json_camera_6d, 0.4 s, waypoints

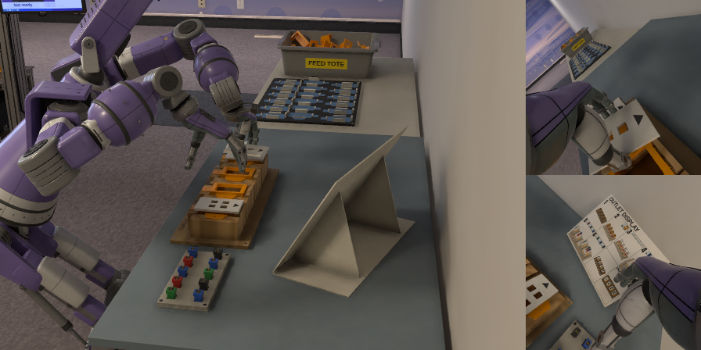R -108 -24 1580, 0 92 39, 100 -3 6, 96, tips 15 -12 123, 21 106 124, 4 106 125, -13 107 122. L -45 -80 2015, 1 91 42, -36 39 -85, 66, tips 15 -4 124, 24 -85 125, 6 -85 125, -10 -42 56. Base. Camera 843, 0 -92 -39
{"right": {"position": [-0.108, -0.024, 1.580], "rotation": [-0.065, -0.389, 0.919, 0.998, -0.026, 0.059], "gripper": 0.096, "thumb": [0.015, -0.012, 0.123], "index": [0.021, 0.106, 0.124], "middle": [0.004, 0.106, 0.125], "ring": [-0.013, 0.107, 0.122]}, "left": {"position": [-0.045, -0.080, 2.015], "rotation": [0.935, 0.140, -0.327, -0.356, 0.393, -0.848], "gripper": 0.066, "thumb": [0.015, -0.004, 0.124], "index": [0.024, -0.085, 0.125], "middle": [0.006, -0.085, 0.125], "ring": [-0.010, -0.042, 0.056]}, "base": [0.000, 0.000, 0.000]}

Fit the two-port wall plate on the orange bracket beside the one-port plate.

{"right": {"position": [-0.108, -0.024, 1.580], "rotation": [-0.065, -0.390, 0.919, 0.998, -0.027, 0.059], "gripper": 0.096, "thumb": [0.015, -0.012, 0.123], "index": [0.021, 0.106, 0.124], "middle": [0.004, 0.106, 0.125], "ring": [-0.013, 0.107, 0.122]}, "left": {"position": [-0.068, -0.042, 1.981], "rotation": [0.984, 0.070, -0.161, -0.176, 0.414, -0.893], "gripper": 0.051, "thumb": [0.015, -0.013, 0.124], "index": [0.023, -0.080, 0.125], "middle": [0.006, -0.080, 0.124], "ring": [-0.010, -0.042, 0.056]}, "base": [0.000, 0.000, 0.000]}
